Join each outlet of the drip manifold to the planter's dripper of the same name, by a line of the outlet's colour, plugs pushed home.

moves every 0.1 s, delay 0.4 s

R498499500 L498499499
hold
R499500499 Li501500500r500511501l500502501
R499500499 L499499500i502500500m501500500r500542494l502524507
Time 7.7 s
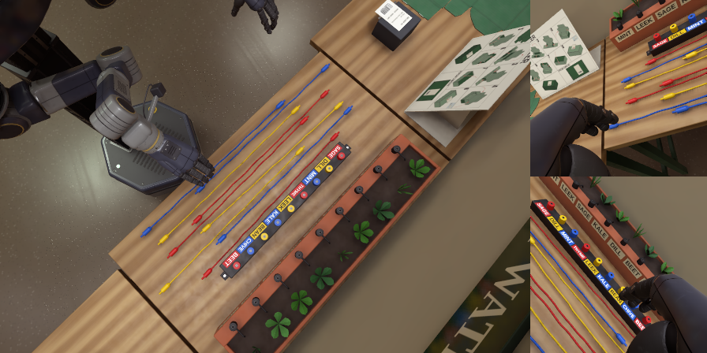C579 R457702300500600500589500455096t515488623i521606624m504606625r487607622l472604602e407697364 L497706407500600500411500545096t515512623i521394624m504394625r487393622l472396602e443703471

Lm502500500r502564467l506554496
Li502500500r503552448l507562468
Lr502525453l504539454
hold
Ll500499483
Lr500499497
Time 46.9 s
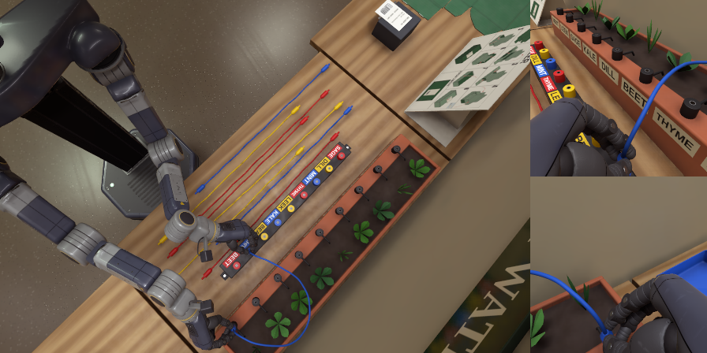C579 R479735190562578494492499400000t518542623i525559627m506553624r490541562l479540556e382724247 L492749242531578445412501452000t515458622i525447625m508438627r490458559l479460553e427749319

R506521500 Lt503482492i497511495m506515493
R506524502 Lt501488495i496509497m505512495r500500501l500500501
R505526504 Lt500491497i496507498m501513495
R504527504
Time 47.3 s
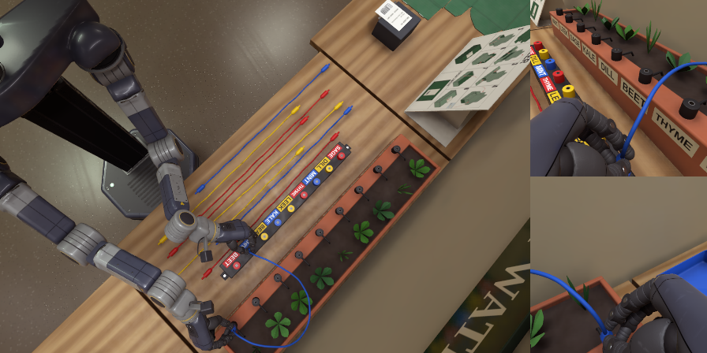C579 R479735190562578494492499400000t518541623i525558627m506553624r490541562l479540556e382723247 L492749242531578446412501452000t515457622i525447625m500440626r490458558l478460553e427749319

R502527503 Lt501489496i497509497m501515494r500500501l501500501
R501527501 Lt501487495i496510496
R501527499
R503526497 Lm500515493
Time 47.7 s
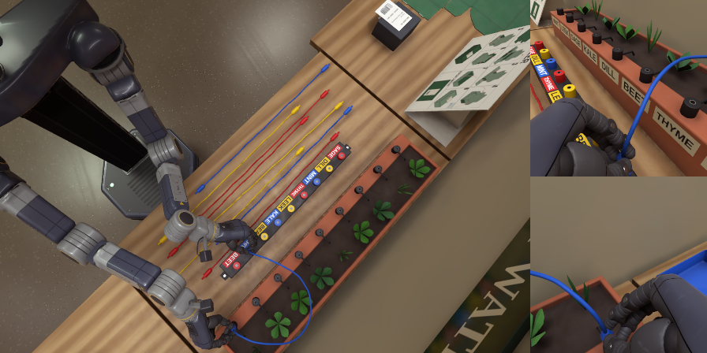C579 R479735191563577493491498400000t519543622i526560627m506553624r490541562l479540556e382724248 L492749242531578446412501452001t516458623i525446626m505438627r490458559l478460554e427749319

R504526496 Lt501485494i496511496m499516493
R506526498 Lt501486494i496510496
R507526500
hold
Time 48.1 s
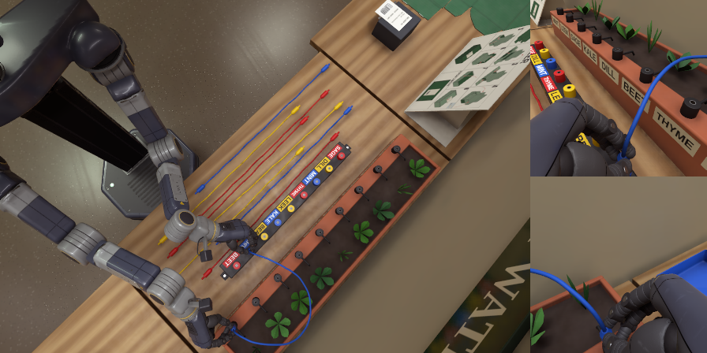C579 R479735190563577493492498400000t520542622i526561627m506554624r490541562l479540556e382725248 L492749242531578445412501452001t516458623i525446626m506438627r490458560l479459555e427749319

R505526501
R504526501 Lt502484493i496512495m501517492
hold
Lt502482492m500518492
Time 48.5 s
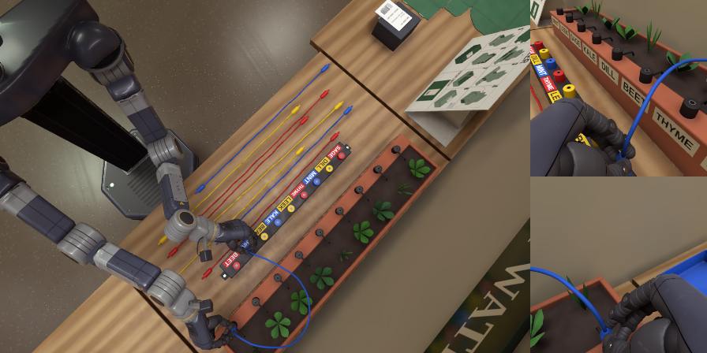C579 R479735190563578493491498400000t519542622i526560627m506554624r490541562l479540556e382724248 L492749242531578445412501452000t515457622i525446626m505438627r490458560l479459555e427749319

hold
Lt502480491i495513494m500519491r500500499l500500499
hold
Lt503478490i495514494m500520491
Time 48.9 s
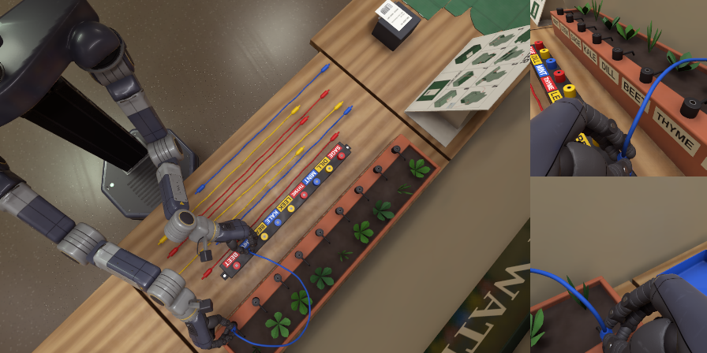C579 R479735190563577493491498400000t519543622i526561627m506554624r490541562l479540556e382725248 L492749242531578445412501452000t516457622i526446626m506438627r490458560l479459555e427749320

Lt503477489m498520490
Lt503476488i494515493m499521490
R504525500 Lt502480490i495513494m501519491
R504521498 Lt502482492i495512495m501518492
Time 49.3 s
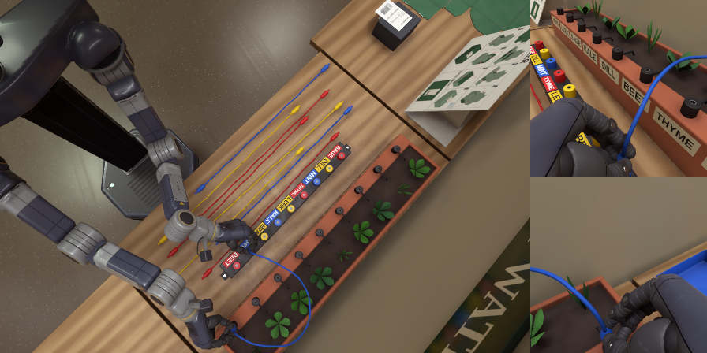C579 R479735190563577493491498400000t519543622i526561627m506554624r490541562l479540556e382725248 L492749242531578446412501452000t516457622i526446625m506438627r490458559l479459554e427749320

R505521498 Lt502484493m499518492
R507524500 Lt501489496i497509497m500515494
R507528502 Lt501493498i498507498m501513495r500500501l500500501
R506531504 Lt500499500i498504499m500510496r500500502
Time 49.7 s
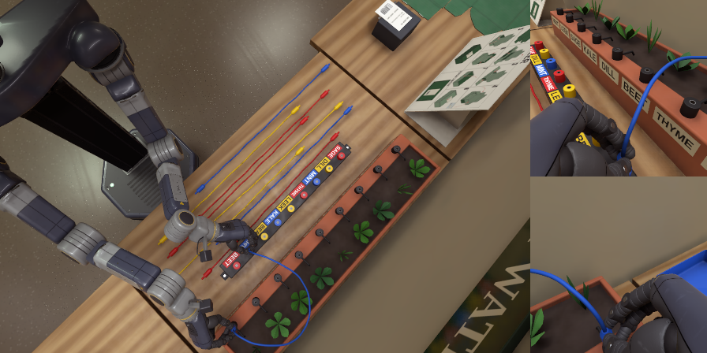C579 R479735190563578494492498400000t519542622i526560627m506554624r490541562l479540556e382724248 L492749242531578445412501452000t516457622i525447625m506437627r490458559l479460554e427749319

R505533505 Ll500501502
R503533503
R502533501 Lr500501502l501501502
R502533499
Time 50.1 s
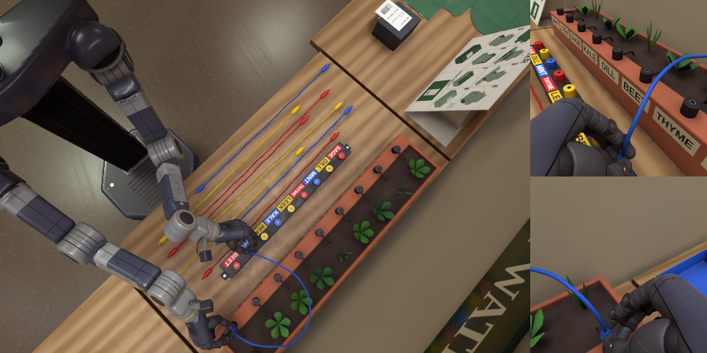C579 R479735191563577493491498400000t519543622i526561627m506553624r490541562l479540556e382725248 L492749242531578445412501452001t516458623i526446626m506437627r490458560l478460554e427749320

R503532498
R504532497
R506532497
R508532499
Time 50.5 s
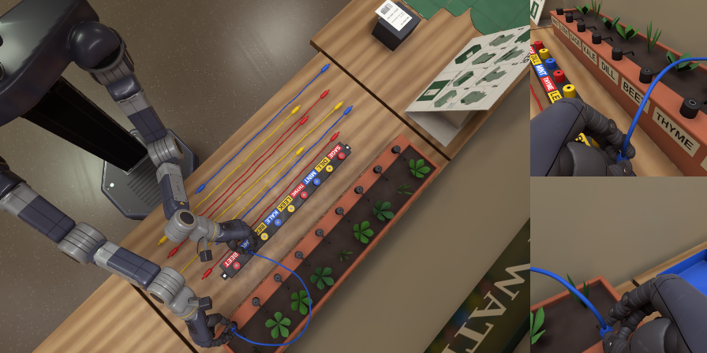C579 R479736191564577493491497400000t521544622i527563628m506554624r490541562l479540556e381726248 L492749242531578445412501452002t515459623i525446626m506438627r490459562l479461557e427749320

R508532501
R506527501
R504513504t501506499i497488497m500503503r500500501
hold
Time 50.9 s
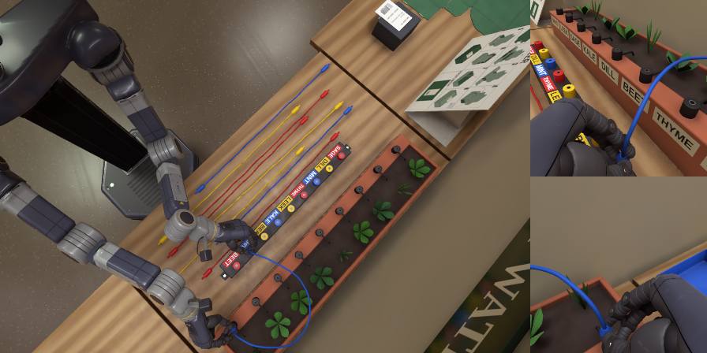C579 R479737190563577493491498400001t518542622i526563628m506554624r490541562l479540556e382725248 L492749242531578445412501452002t515458623i525445626m506438627r490459563l479461557e427749320

Rt501507498i497486496m500502502
Rt501508497i497485495m500501501r500500499
Rt501509497
R504510502t501505498i498492497m500500501
R501503501t500501500i499500500m500500501r500500501
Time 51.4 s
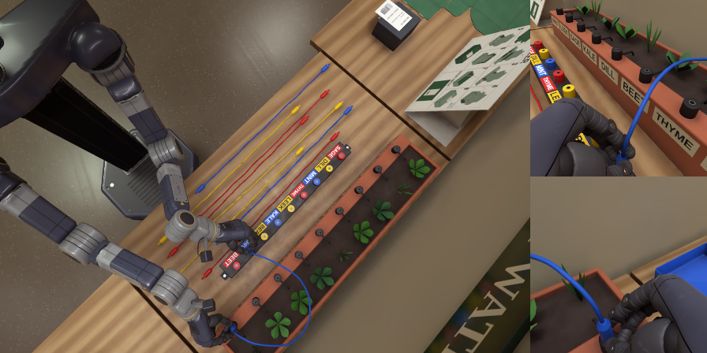C579 R479740190561579494491499400000t515541623i526561628m506550622r490541563l479540556e382726248 L492749242531578446412501452002t515459623i525446626m505438627r490459563l479461557e427749320

R499499501t500498500i499502500m500502500
Rt500497500i499502500m500503500
R500499500499500499500t500496500i499503500m500504500
R500499500499501495500t500492501i498507499m500509501l500500501
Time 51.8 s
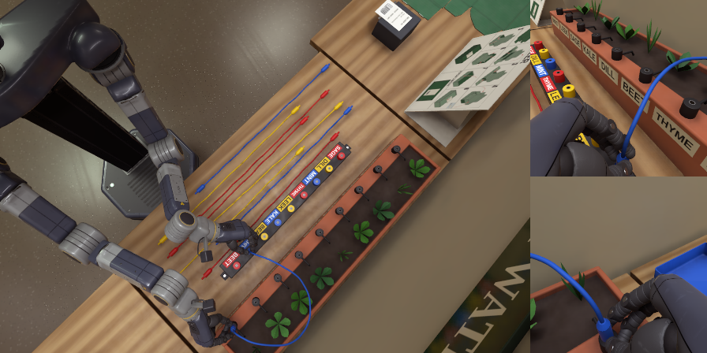C579 R479740190561579495491500400000t515541623i527562628m505550622r490541562l479540556e381726248 L492749242531578446412501452002t515459623i525446626m505438627r490459563l479461557e427749320

R500499500498503490500t500492501i498504498m500510502r500500502l500500502
R499499500497504484500t500493501i499501498m501509502
R499498501496505479500i500497499m501505502e481527503
R499499500496506477500m501503501r500500501l500500501
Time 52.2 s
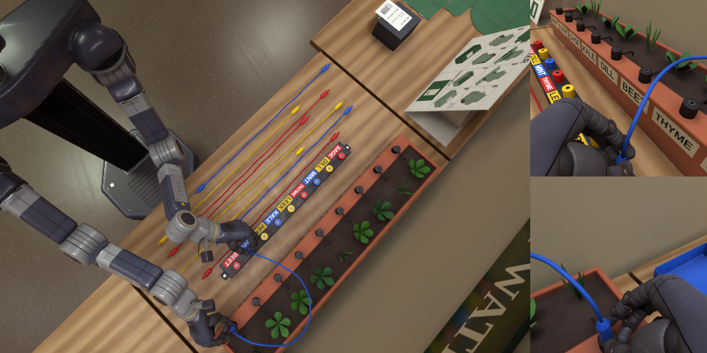C579 R479740190563578494491500400009t515536623i525566628m506555622r490541563l478540556e380728248 L492749242531578446412501452002t515460623i525446626m505438627r490459563l479461557e427749320

R500500501496505477500t500499500m500502501
R500502501496505476500i500499500r500500501
R500503501496506476500t500499500l501499501
R500504502496506477500
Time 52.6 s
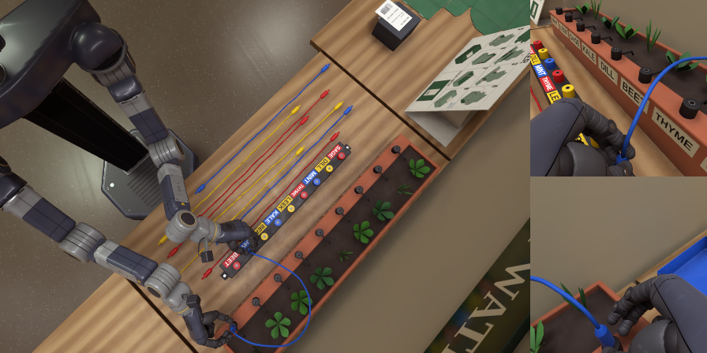C579 R478738190582556484483498402020t515530624i524566626m506563625r490541565l478540558e373739250 L492749242531578446412501452002t515460623i525446626m505438627r490459563l479461557e427749320

R500505501497505481500
R501504501498503487500
R501502501498502492500
R501501501499501496500
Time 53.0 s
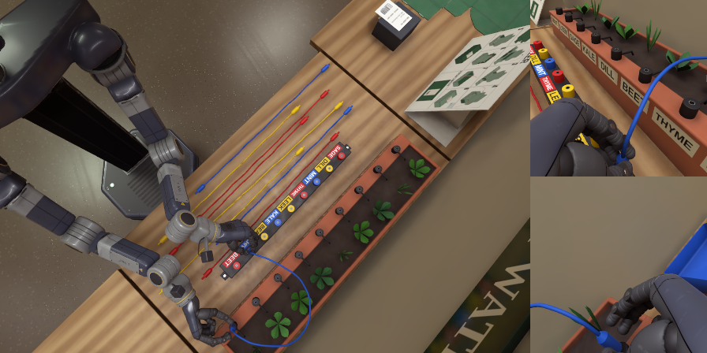C579 R478737190594522474474499404021t515529624i524565626m506565625r491541566l479539559e368748256 L492749242531578446412501452002t515460623i525446626m505438627r490459563l479461557e427749320

hold
hold
hold
hold
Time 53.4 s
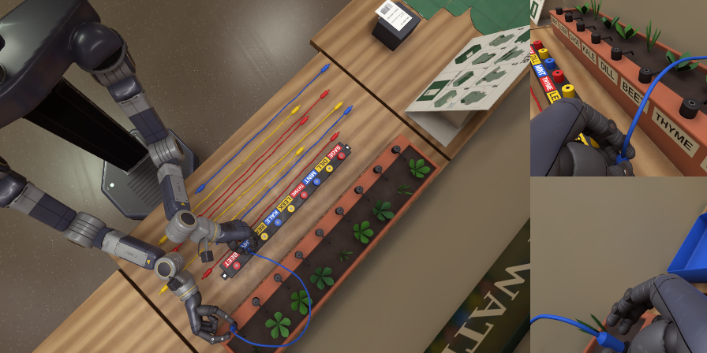C579 R478738190595508471471500404021t515529624i524565626m506565625r491541566l479539560e368750259 L492749242531578446412501452002t515460623i525446626m505438627r490459563l479461557e427749320

hold
R502502499
hold
R502502500
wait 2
Rt500503500i500496500m500497500
R500501500500500501500i499497499m500499499
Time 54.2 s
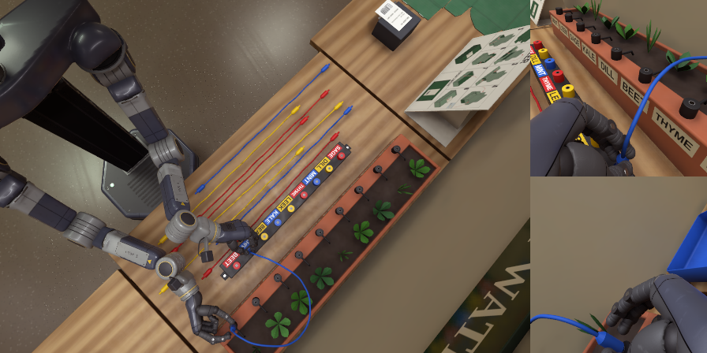C579 R479738190595508471471500404021t515529624i524565626m506565625r491541566l479539560e368749258 L492749242531578446412501452002t515460623i525446626m505438627r490459563l479461557e427749320

R501499500501499505500t501502500m500499500
R502496499502498510500t500499500i500501500m500501500
R503492498503496518500t500498500
R504491498504494524500i500502500
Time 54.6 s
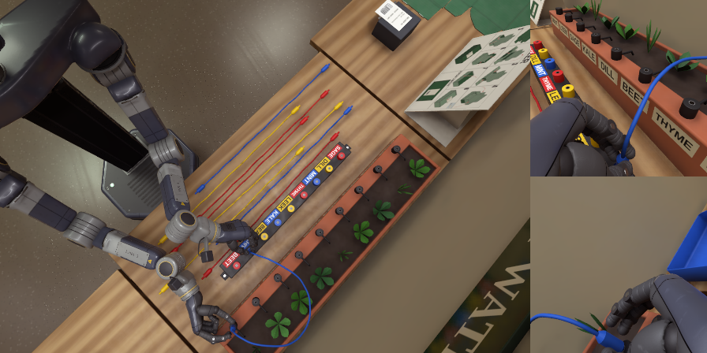C579 R479738190595509471471500404017t515531624i524563626m506563625r491541566l479539560e368749258 L492749242531578445412501452002t515460623i525446626m505438626r490459563l479461557e427749320

R505490498505493527500i500501500
R506491498505493529500
R506494499505492530500
R505496500505493528500
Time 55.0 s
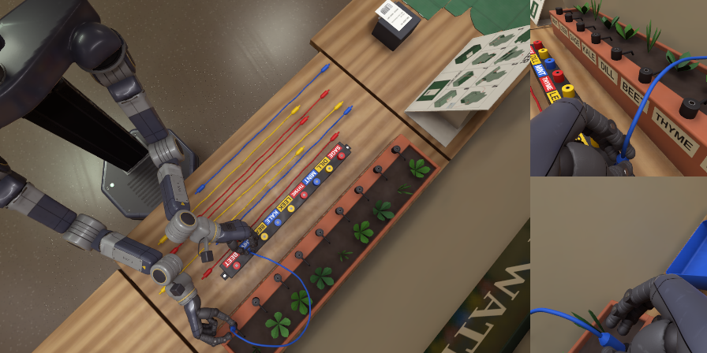C579 R479736189591533477476498403019t515530624i524564625m506564625r491541566l479539560e371745255 L492749242531578445412501452002t515460623i525446626m505438627r490459563l479461557e427749320

R503497500504495522500
R502498500503496515500t500503500i500496500m500497500
R502500500501498508500t500505500i500495500m500495500
Ri500495500
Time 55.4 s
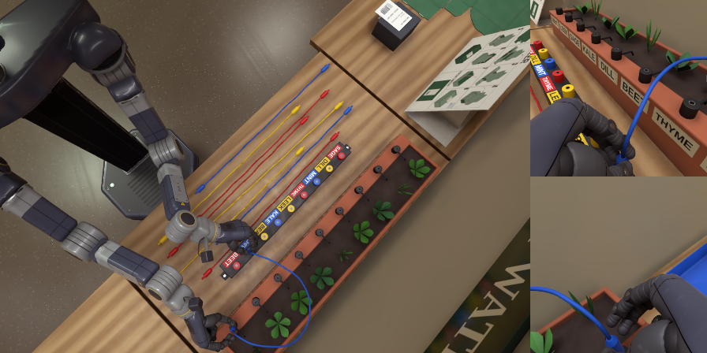C579 R481734189570570490488499401020t515530624i524564625m506564625r491541566l479539560e380728249 L492749242531578446412501452002t515460623i525446626m505438626r490459563l479461557e427749320

Rt500504500i500495500m500495500
Rt500504500i500495500m500495500
Rt500504500i500494500m500495500
Rt501506499i499496499m500497499
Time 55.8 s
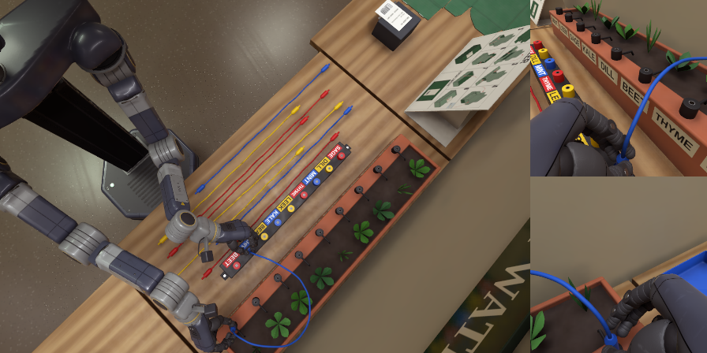C579 R481734189560580495491500400012t515533624i524560626m506560625r491541566l479539560e384721248 L492749242531578445412501452002t515460623i525446626m505438626r490459563l479461557e427749320

Rt503523490i497489495m499490494r500500498l500501498
Rt505538479i496482491m499483489r500500497l500500497
Rt505538480i496480491m499481489
Rt504534483i496482492m501482491r499500497l501500497
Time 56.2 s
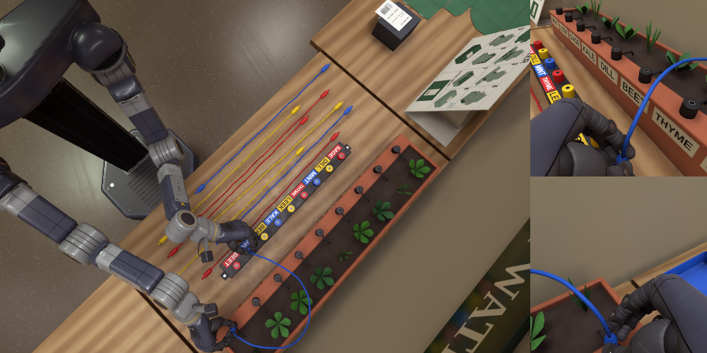C579 R481734189560580494491500400007t515534625i524556626m506557626r491541566l479539560e384721248 L492749242531578446412501452002t515460623i525446626m505438627r490459563l479461557e427749320

R501506500t503524489i495485494m502493498r499500497
R501512498t502515493i496487495m501500501l500501498
R502516498t500510496i494490496m502504502r500501497l500501498
R503522499t500505499i496492497m501505503r500501498l500501499
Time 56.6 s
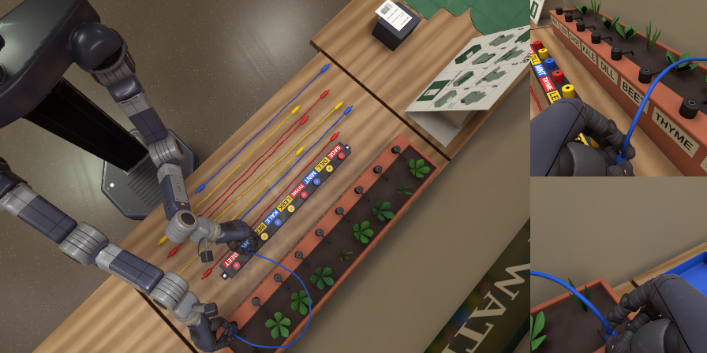C579 R481733190560580494491500400000t515546621i525555625m504545619r490540563l479539556e384721248 L492749242531578445412501452002t515460623i525446626m505438627r490459563l479461557e427749320

R502527501t500499501i498494498m501506504r500501500
R501532502t500498501r500500502l500500502
R500536501l500499502
R499540501e494511500
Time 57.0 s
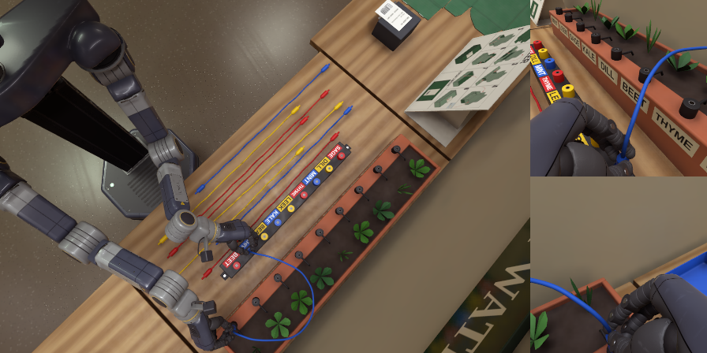C579 R481734190562578493492498400000t516547621i524556626m505545620r490541559l479540554e384722249 L492749242531578445412501452002t515459623i525446626m505438627r490459563l479461557e427749320

R498542500
R498543497r500500501l501500501 L502518500503499503500
R501533494
R503515496t498505499
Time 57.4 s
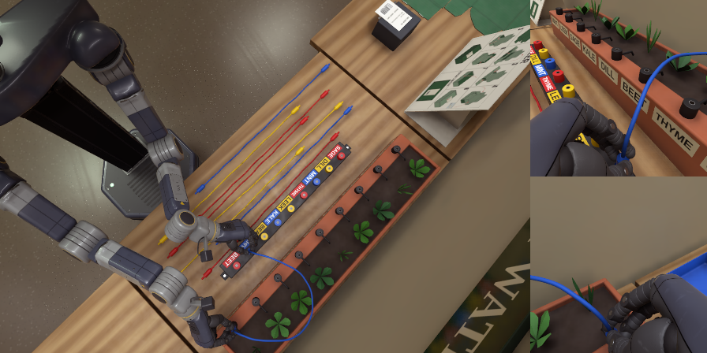C579 R481734191564576492492496400000t517547621i527559626m506547622r490541561l478540556e382725248 L492749242531578445412501452002t516459623i525446626m505438627r490459563l479461557e427749320

R505515498t499508498i496486496 L501518501
R506514499t499509497m501508505
R504515500t499511496i496486495
R502515501
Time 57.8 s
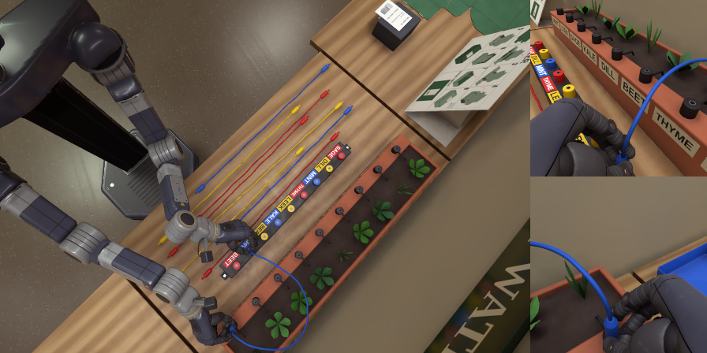C579 R480742191561579494492499400000t517540624i526562627m505542618r490541562l479540556e382726248 L492749242531578446412501452003t516460623i525446626m505438627r490459563l479461557e427749319

Rt500512496i496484495m501507505r500500499l500500499
Rt500513495m500506504
hold
Rt500515494i496482494m500505504r500500499
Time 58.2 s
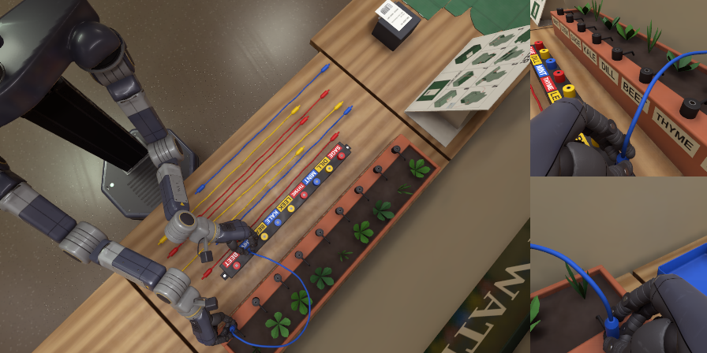C579 R480742191561579494491499400000t517541623i526562627m505542618r490541562l479540556e382726249 L492749242531578446412501452002t516459623i525446626m505438627r490459563l479461557e427749319

hold
Rt500516493i495480493m500504503
R502511500t500509497i497489497m500502502
R501505500t500501500i500499500m500501500
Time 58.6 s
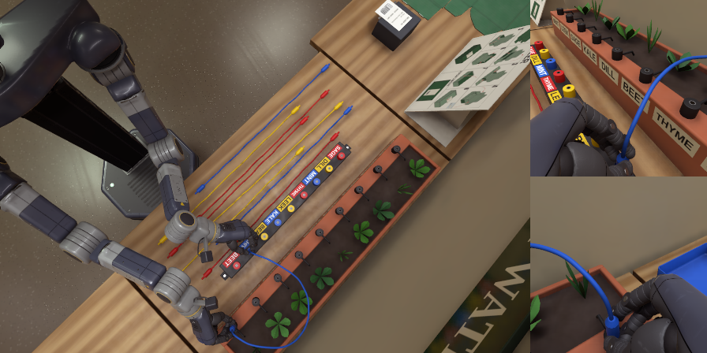C579 R480742191561579494491499400000t517542623i526563628m505542618r490541561l479540556e382726249 L492749242531578446412501452002t516460623i525446626m505438627r490459563l479461557e427749319

R501502500t500498500i500501500m500502500
R501501500t500497500i499502500m500503500
R501501500500500499500t500496500i499503499m500504501
R500500500499501496500t499491500i499506498m500511503r500500501l500500501 Lt500494498i498505498m501510497
R498499499498502490500t498491501i498504498m501518506r500500502l500500502
